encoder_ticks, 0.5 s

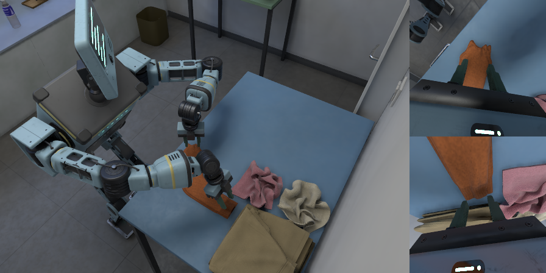R joints 129 -4 -102 53 -99 71 -121, 694 32 857, 41 0 -91, -1 100 -1, 42. L joints 118 48 -81 126 90 -96 23, 418 186 853, 1 0 -100, 82 57 1, 42. Torso joints 310. Base. Camera 982 -480 1962, -38 51 -77, 82 57 -3
3520,2007,890,2649,924,2856,675,42,3393,2591,1130,3485,3073,951,2306,42,310,0,0,2048

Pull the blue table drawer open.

3587,2097,891,2803,967,2897,717,42,3440,2598,1171,3503,3147,911,2447,42,309,0,0,2048
